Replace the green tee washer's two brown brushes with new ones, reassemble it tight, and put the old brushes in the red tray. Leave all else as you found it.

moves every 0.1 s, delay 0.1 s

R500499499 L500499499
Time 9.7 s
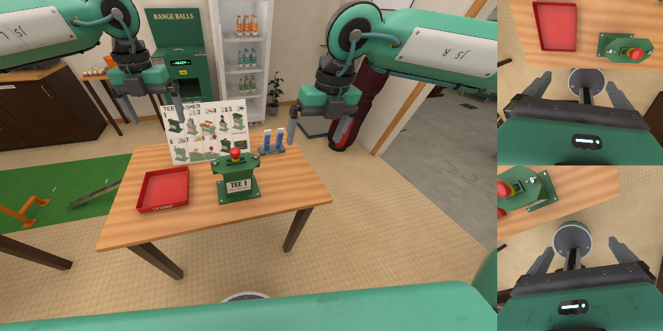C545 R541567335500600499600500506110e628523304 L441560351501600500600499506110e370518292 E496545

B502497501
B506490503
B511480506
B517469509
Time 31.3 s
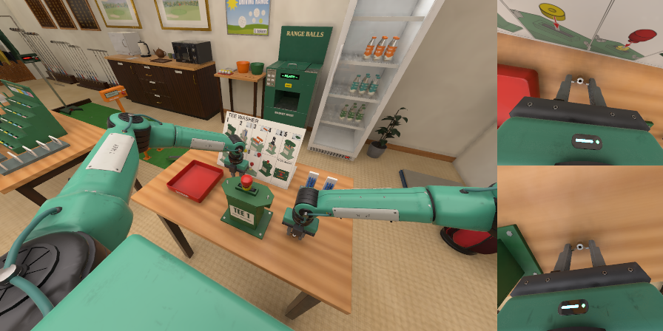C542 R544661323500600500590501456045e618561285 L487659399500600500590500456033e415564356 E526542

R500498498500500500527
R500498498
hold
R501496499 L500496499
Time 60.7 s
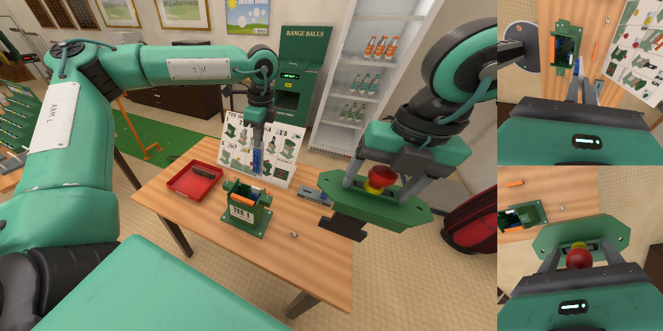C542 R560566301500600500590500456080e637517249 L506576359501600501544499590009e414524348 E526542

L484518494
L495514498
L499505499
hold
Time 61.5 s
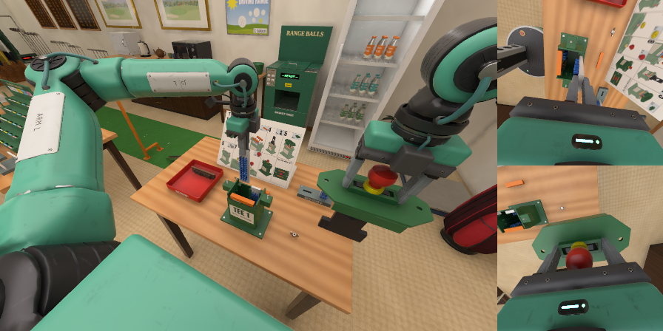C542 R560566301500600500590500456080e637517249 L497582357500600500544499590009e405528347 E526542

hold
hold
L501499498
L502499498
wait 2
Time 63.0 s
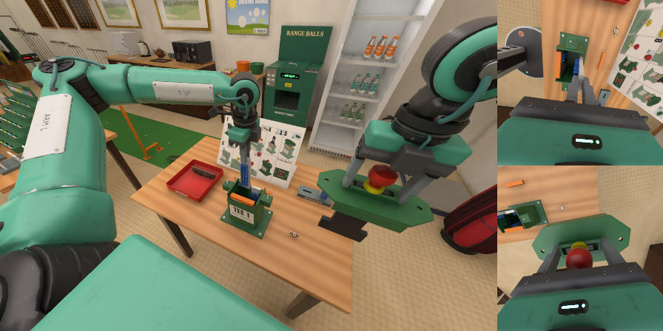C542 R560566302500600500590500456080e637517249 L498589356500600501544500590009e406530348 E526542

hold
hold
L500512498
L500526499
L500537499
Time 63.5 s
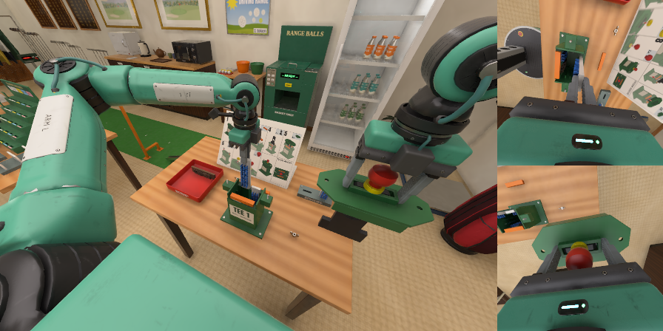C542 R560566302500600500590500456080e637517249 L498591356500600501544499590009e406531348 E526542

L500539500e503514506
L499541499e505515506
L499539499e505515506
L499533499
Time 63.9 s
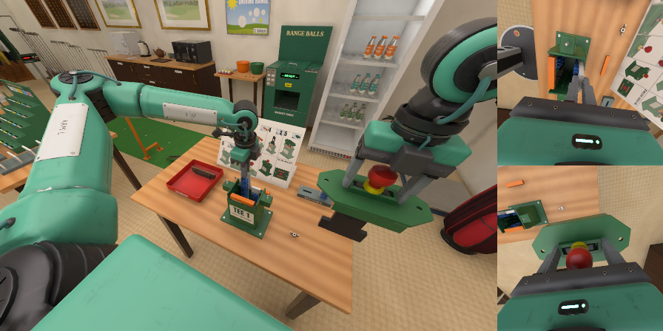C542 R560566301500600500590500456080e637517249 L498608357500600500544500590009e407537350 E526542

L500525499
L500518499500500500500
L500513498
L499506499
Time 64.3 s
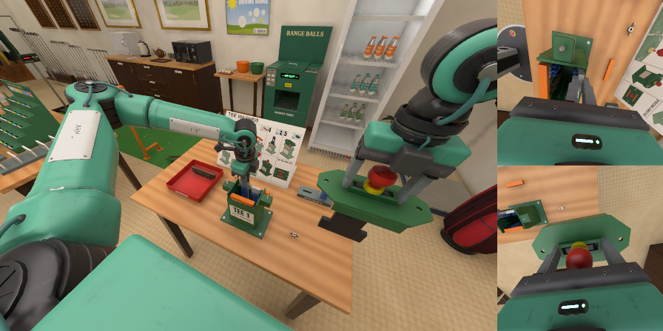C542 R560566301500600500590500456080e637518249 L498620357500600500544500590009e408542352 E526542

hold
hold
hold
L500501498500500501525
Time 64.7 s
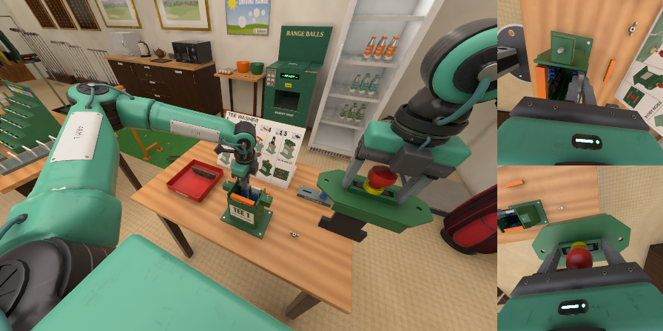C542 R560566302500600500590500456080e637518249 L498622357501600500544500590009e408543352 E526542

hold
L500500499
hold
L500496499
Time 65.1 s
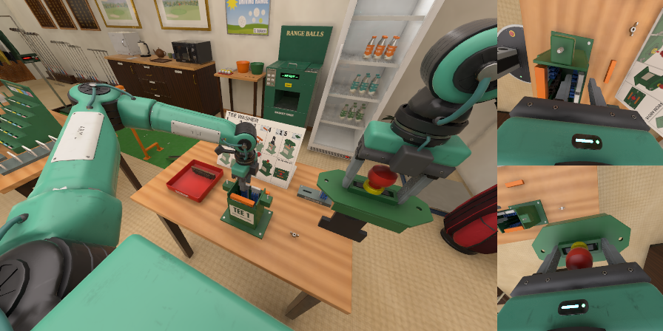C542 R560566302500600500590500456080e637518249 L498622357500600500544500590034e408543352 E526542

L500484499
L501472500
L506470506
L512477515e513489503
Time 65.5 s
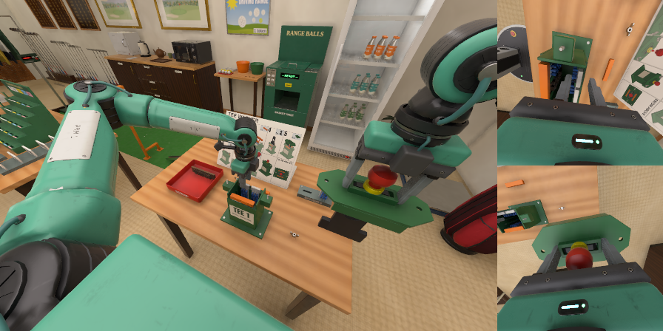C542 R560566301500600500590500456080e637518249 L498616357500600500544500590034e408541351 E526542

L522490527e525493508
L528501536e534501512
L530515538e536507513
L527526535
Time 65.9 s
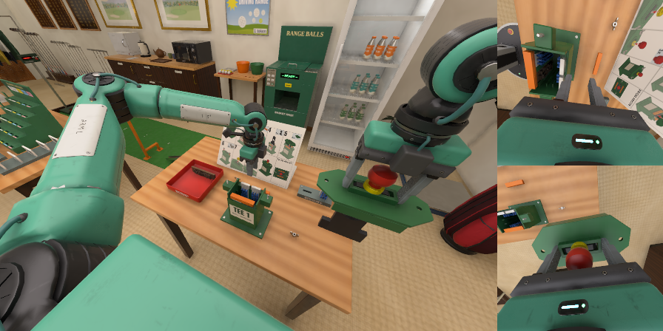C542 R560566302500600500590500456080e637518249 L506611368500600500544501590034e416539354 E526542

L520537525
L513546516
L507551508501500499500
L502552503
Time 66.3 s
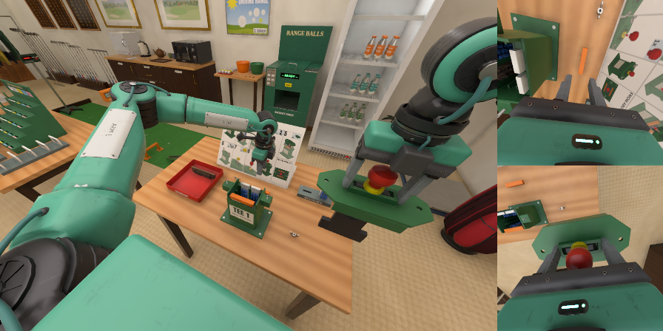C542 R560566301500600500590500456080e636517249 L515626379499600499544501590034e428546358 E526542

L500545499e509520503
L499534498
L500516499
hold
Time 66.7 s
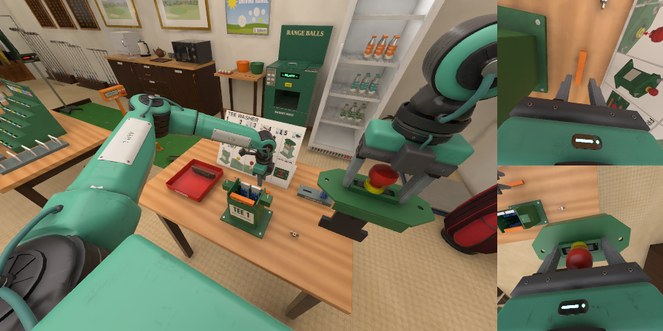C542 R560565301500600500590500456080e636517248 L516644380500600500544500590034e432553360 E526542

hold
hold
hold
L499509499
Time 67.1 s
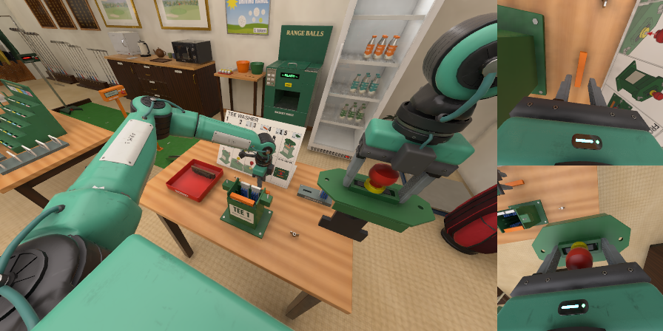C542 R560565301500600500590500456080e636517249 L516645380500600500544500590034e433554360 E526542

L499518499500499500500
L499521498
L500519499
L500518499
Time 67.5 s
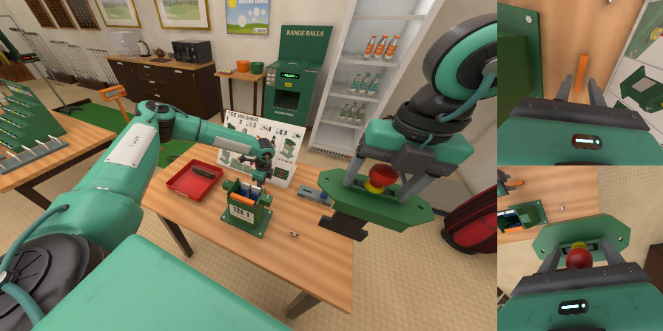C542 R560565301500600500590500456080e636517249 L516652380500600500543500590034e434558360 E526542

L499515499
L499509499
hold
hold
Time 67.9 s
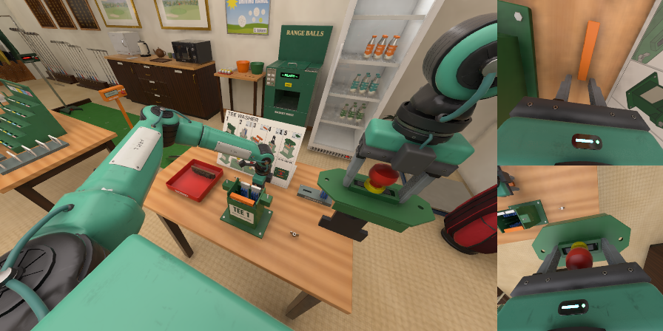C542 R560565301500600500590500456080e636517249 L516658380500600500543500590034e435561360 E526542

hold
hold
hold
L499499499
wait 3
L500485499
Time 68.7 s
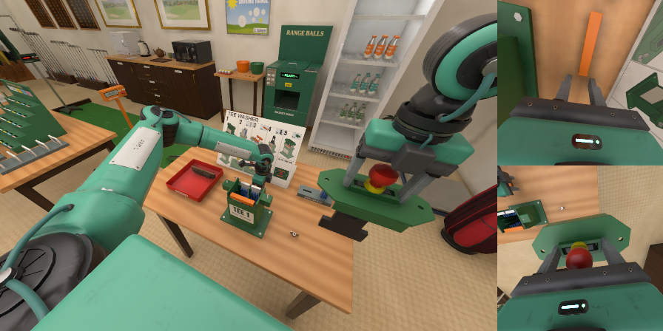C542 R560565301500600500590500456080e636517249 L516658380500600500543500590034e435561360 E526542

L500472498
L500467498
L499472498
L500482499
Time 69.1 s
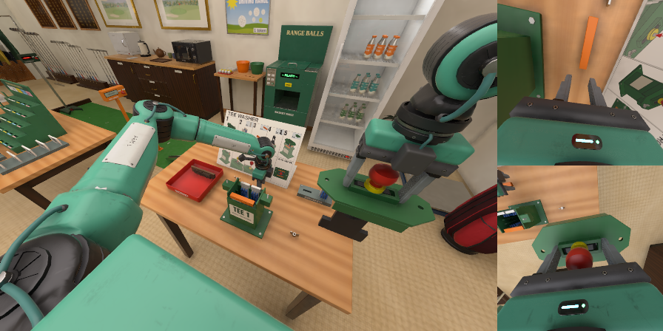C542 R560565301500600500590500456080e636517249 L516648380500600500543500590034e433557360 E526542

L500493499500499500500
hold
hold
hold
L487505506e493501499
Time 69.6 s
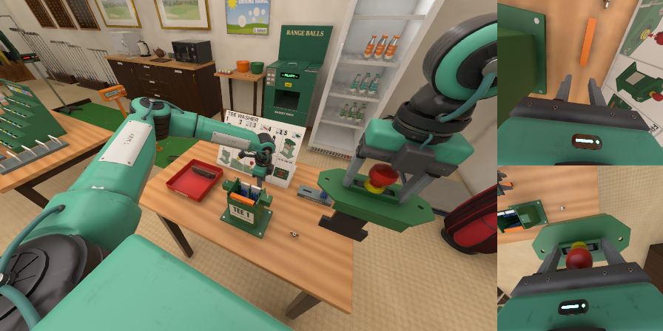C542 R560565301500600500590500456080e636517249 L516645380500600500543500590034e432555360 E526542

L474511513e486504498
L470517515
L475519512
L485522507
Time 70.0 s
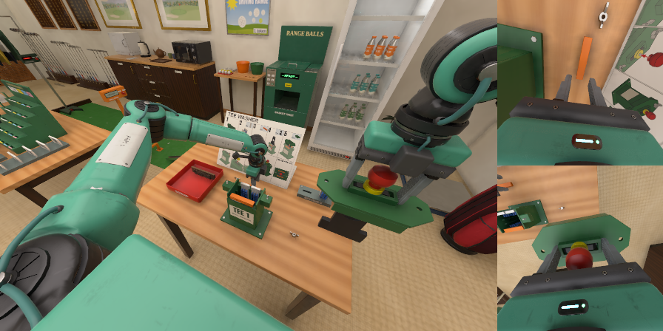C542 R560566301500600500590500456080e636518249 L508650384500600500543500591034e427557359 E526542

L494521502
L500514498
hold
L500499499
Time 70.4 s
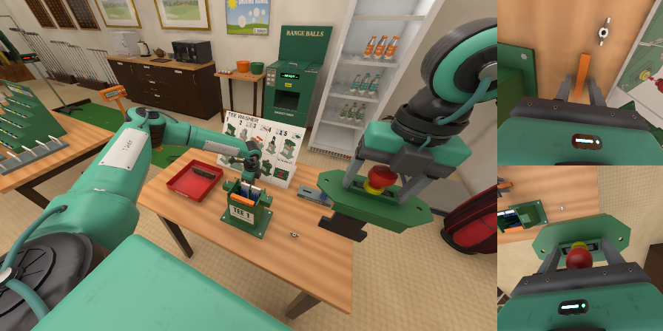C542 R560566301500600500590500456080e636517249 L504658386500600500543500590034e425562359 E526542

hold
hold
hold
L500486499
L500473499
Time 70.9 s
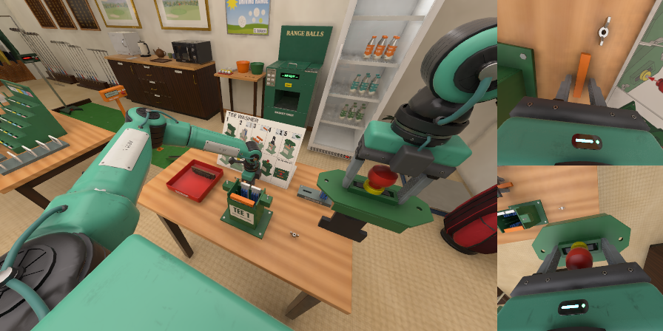C542 R560566301500600500590500456080e636517249 L504658386500600500543500590034e426562359 E526542

L500467499
L500472499500501500500
L500482499
hold
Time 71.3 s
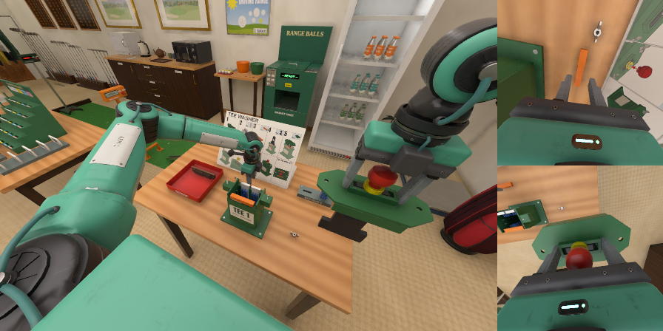C542 R560566301500600500590500456080e637517249 L504646387500600500543500590034e423557358 E526542

hold
hold
hold
L497507500e504501501
L495516501
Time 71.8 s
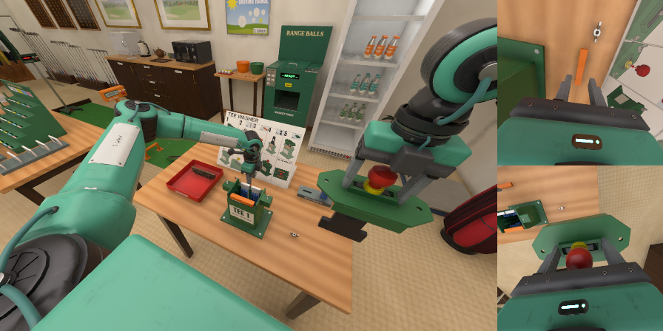C542 R560566301500600500590500456080e636517249 L504646386500600500543500590034e422556358 E526542

L496520501
L498520500
L499518500
L499516499
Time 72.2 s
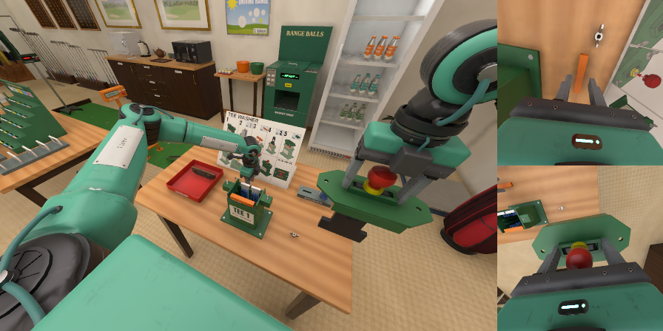C542 R560566301500600500590500456080e637518249 L503654387500600500543500590034e423559358 E526542

L500509499
L500502499
hold
hold
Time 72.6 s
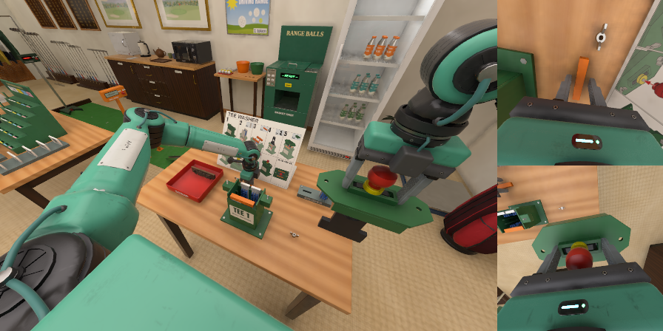C542 R560566301500600500590500456080e637518249 L503659387500600500543500590034e424562358 E526542

L500499499500499500466
hold
hold
hold
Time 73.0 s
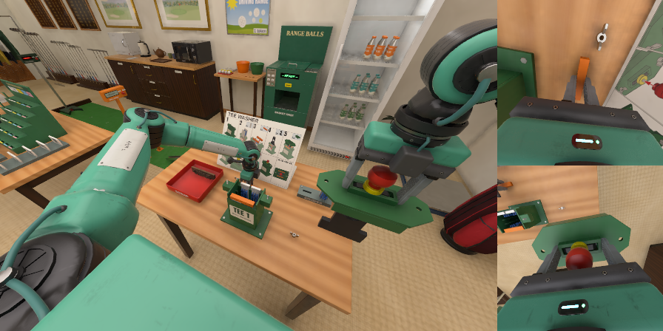C542 R560566301500600500590500456080e637518249 L503659387500600500542500591015e424562358 E526542

L500490499
L499476499
L500460499
L500450498
L500445499500501500500e494475497
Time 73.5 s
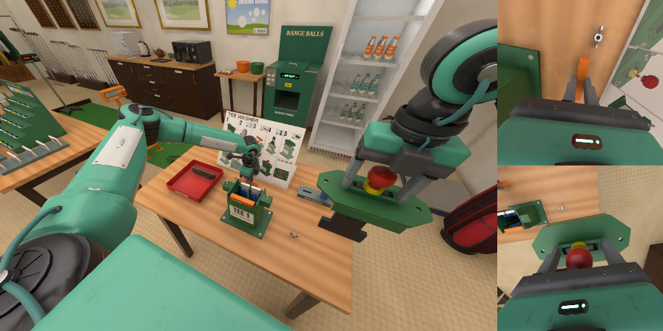C542 R560566301500600500590500456080e637518249 L503650387500600500543500590015e422558358 E526542

L500445498e494474496
L500445494e493475495
L500447488
L500452477
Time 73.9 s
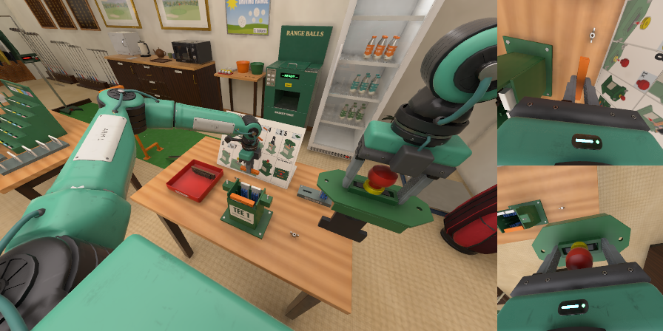C542 R560566301500600500590500456080e636517249 L503627386501600500543500590015e418547356 E526542

L500461465
L501472455
L501484448e496490496
L501494449e498492497
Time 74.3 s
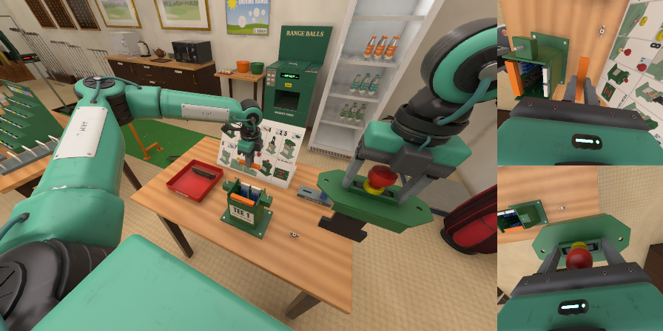C542 R560566301500600500590500456080e637518249 L503611374501600501544499590015e413540353 E526542

L501501456
L501509468
L500516481
L500516492
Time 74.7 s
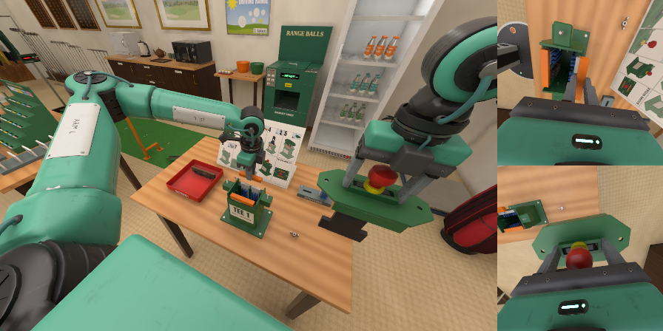C542 R560566302500600500590500456080e636517249 L503611356500600501544499590015e412537352 E526542

L500509497
hold
hold
hold
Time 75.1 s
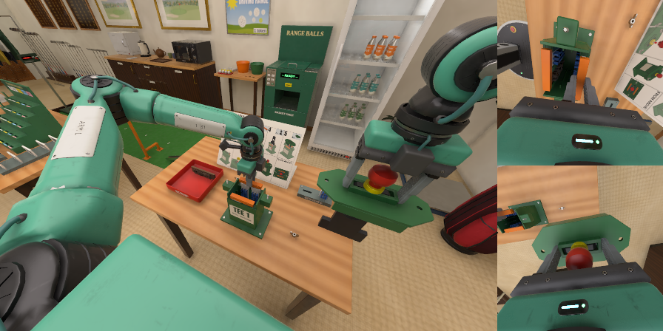C542 R560566301500600500590500456080e636517249 L503615354500600500544500590015e412539353 E526542

hold
hold
L500503499
L501508498
L501511498
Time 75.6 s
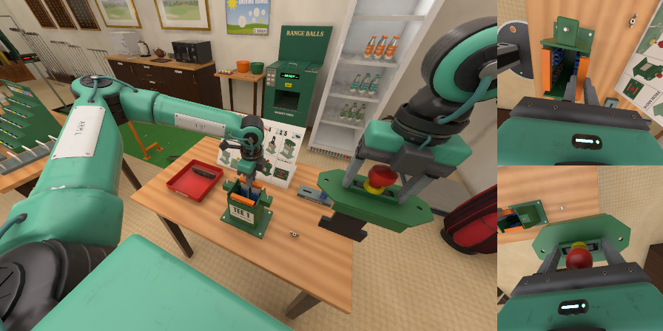C542 R560566301500600500590500456080e636517249 L503616354500600500544500590015e413540353 E526542

L500510498
hold
L500501499
L500500499
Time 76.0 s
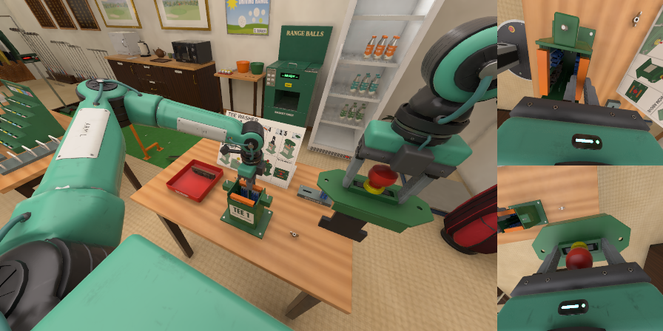C542 R560566301500600500590500456080e636517249 L503620354500600500544500590015e413541354 E526542

hold
L500500499500501500519
hold
hold
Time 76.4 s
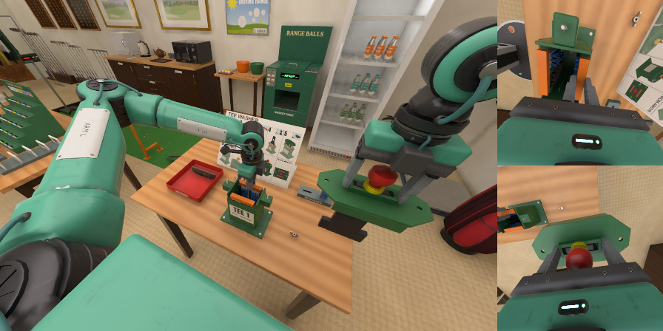C542 R560566302500600500590500456080e637517249 L503620354500600500544500590028e413542354 E526542

hold
L499497498
L499488498
L499479497e498488497
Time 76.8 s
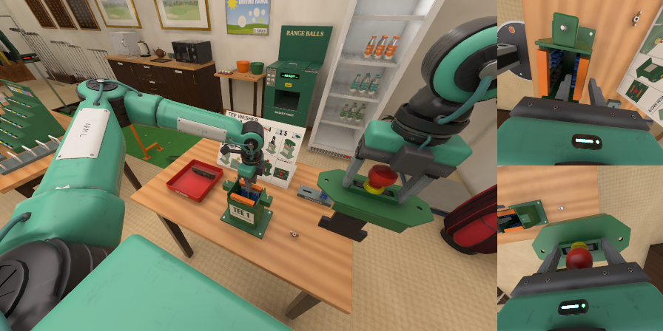C542 R560566301500600500590500456080e636517249 L503619354500600500544500590034e413542354 E526542

L495480489e496489496
L491487480
L486494471
L484498468
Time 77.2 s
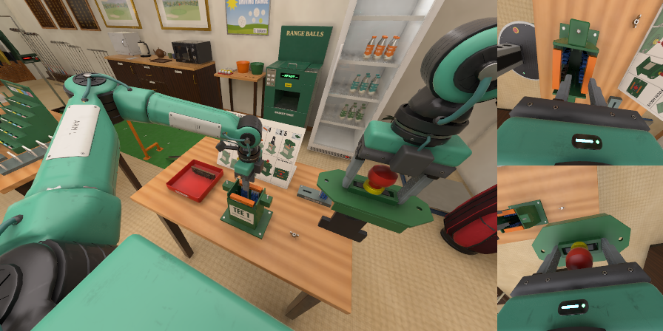C542 R560566301500600500590500456080e636518249 L501613349501600500544500590034e410538352 E526542

L486503472
L490509480
L495515489
L498517496e504506503
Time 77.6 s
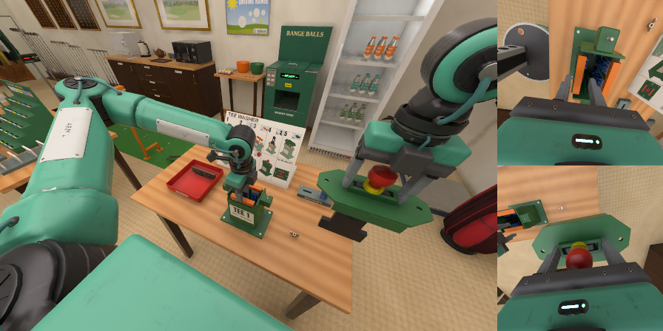C542 R560566302500600500590500456080e637518249 L496616339501600500544499590034e406539351 E526542

L500512498
hold
hold
hold
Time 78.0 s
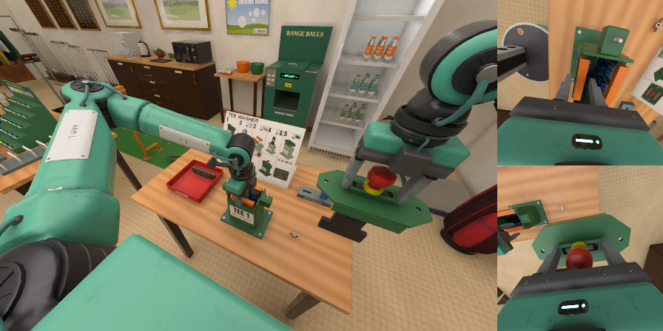C542 R560567302500600500590500456080e637518249 L496620338500600500544500590034e407541351 E526542

hold
L500499499500500500466
hold
hold
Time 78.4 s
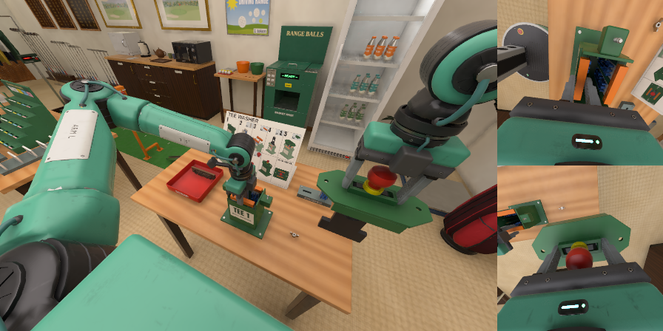C542 R560567302500600500590500456080e637518249 L496620339500600500544500590016e407541351 E526542

hold
L500497499
L500487499
L500476501
L504473508
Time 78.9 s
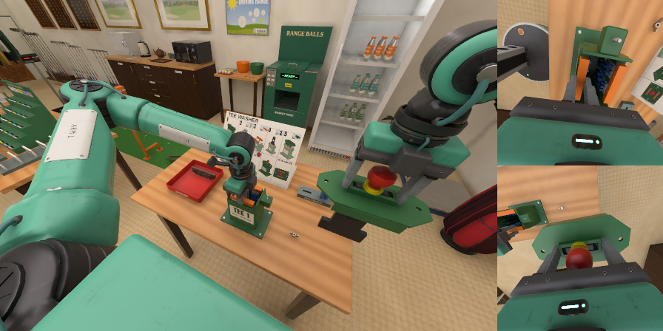C542 R560567302500600500590500456080e637518249 L496618338500600500544500590015e406541351 E526542

L509478519
L517488533e516494505
L522496544e523496508
L525499550
